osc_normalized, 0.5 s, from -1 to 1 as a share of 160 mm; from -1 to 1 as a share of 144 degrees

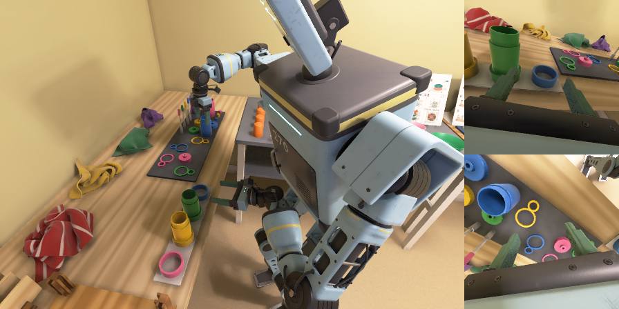R 258 -514 169, 0 1 -100, -33 94 1, 78. L 294 -116 75, 78 -60 -17, -61 -79 0, 80. Base. Camera 445 464 718, -26 -75 -61, -95 32 1

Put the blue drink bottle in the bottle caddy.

[-0.187, -0.516, -0.086, -0.003, 0.001, 0.000, -0.42, 0.000, 0.000, 0.000, 0.000, 0.000, 0.000, -0.45, 0.000, 0.000, 0.000]
